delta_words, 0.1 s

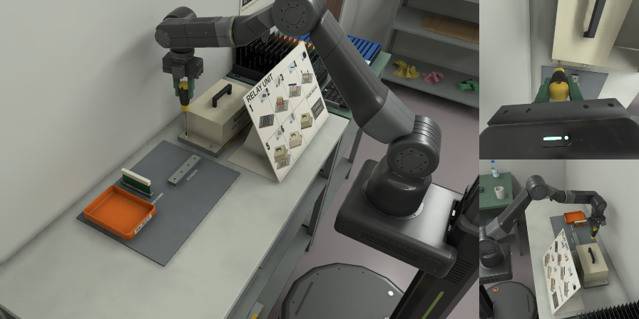R -132 734 1093, 1 100 -1, 96 -1 -29, 31. Base. Camera 934, 4 68 74, 100 -5 0

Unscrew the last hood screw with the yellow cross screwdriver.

R right 1 up 1 cw 27 close 9 B500500500
